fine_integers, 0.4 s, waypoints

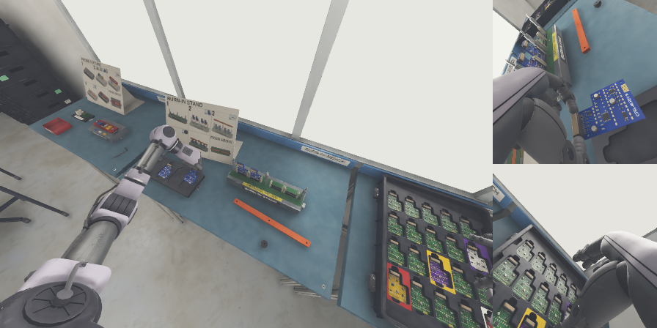R 593 -448 250, 30 -21 -93, 95 12 28, 96, tips 15 -12 123, 26 105 124, 5 106 125, -16 106 122, -40 102 103. L 488 505 71, 10 0 -99, -24 97 -3, 19, tips 15 -23 109, 23 -68 110, 5 -45 63, -12 -42 57, -28 -39 51. Base. Camera 222 40 744, 51 32 -80, 53 -85 0
59336,-44776,24992,18715,20425,764,9600,1502,-1204,12307,2592,10541,12444,500,10633,12533,-1610,10618,12174,-3972,10202,10319,48755,50455,7058,-3683,30187,-250,1857,1499,-2272,10924,2279,-6801,11020,500,-4457,6300,-1165,-4169,5651,-2758,-3944,5138,0,0,0

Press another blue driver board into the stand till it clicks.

59336,-44815,25006,18710,20414,749,9600,1499,-1201,12307,2592,10539,12445,500,10631,12533,-1610,10615,12175,-3972,10200,10320,51887,40689,8704,-3313,26994,-498,326,1717,-4270,10082,2079,-5000,10119,500,-4439,6322,-1162,-4237,5577,-2743,-3974,5099,-6,20,2
